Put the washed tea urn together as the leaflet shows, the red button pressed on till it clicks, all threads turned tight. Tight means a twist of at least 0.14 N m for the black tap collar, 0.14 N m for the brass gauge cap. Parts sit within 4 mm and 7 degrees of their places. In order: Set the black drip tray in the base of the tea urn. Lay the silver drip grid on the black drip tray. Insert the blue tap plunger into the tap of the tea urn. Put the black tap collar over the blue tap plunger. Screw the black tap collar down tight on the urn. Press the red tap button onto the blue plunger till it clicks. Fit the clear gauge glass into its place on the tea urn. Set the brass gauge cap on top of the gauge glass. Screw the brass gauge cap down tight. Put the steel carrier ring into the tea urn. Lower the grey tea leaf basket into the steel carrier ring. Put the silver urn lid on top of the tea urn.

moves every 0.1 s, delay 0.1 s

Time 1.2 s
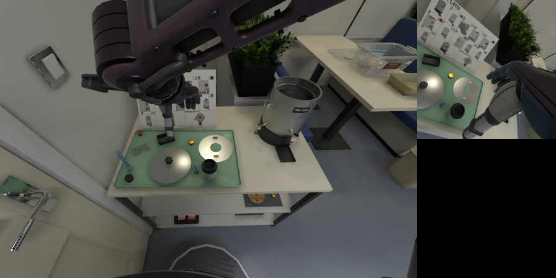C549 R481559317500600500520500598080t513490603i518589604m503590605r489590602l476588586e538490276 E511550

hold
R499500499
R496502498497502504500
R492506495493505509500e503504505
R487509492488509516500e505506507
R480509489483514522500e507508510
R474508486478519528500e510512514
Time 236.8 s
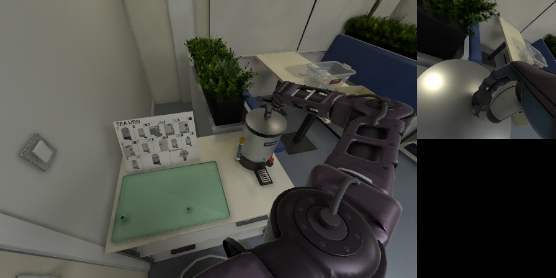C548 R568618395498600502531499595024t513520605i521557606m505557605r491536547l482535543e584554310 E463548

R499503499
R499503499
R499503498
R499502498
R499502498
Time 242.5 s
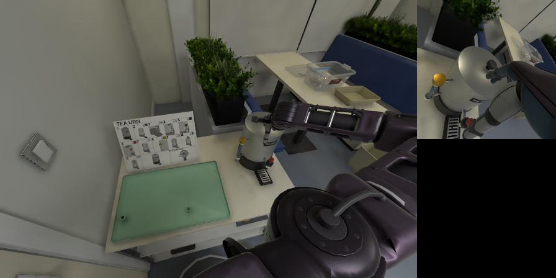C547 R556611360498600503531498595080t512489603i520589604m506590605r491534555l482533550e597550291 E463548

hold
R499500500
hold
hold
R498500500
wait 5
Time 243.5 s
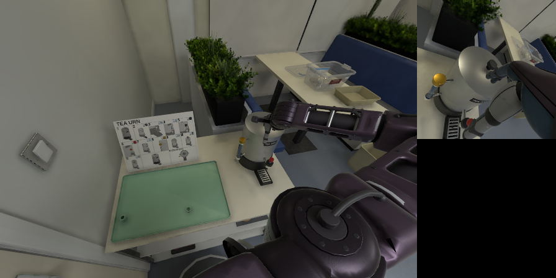C547 R556611360498600503531498595080t512489603i520589604m506590605r491534555l482533550e597550291 E463548

hold
hold
hold
hold
hold
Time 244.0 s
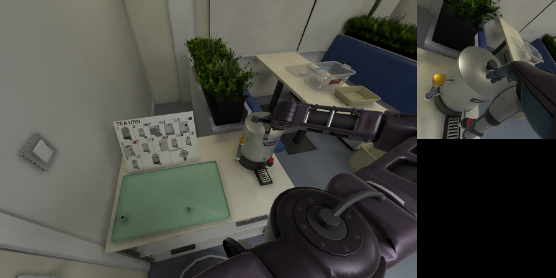C547 R556611360498600503531498595080t512489603i520589604m506590605r491534555l482533550e597550291 E463548

done
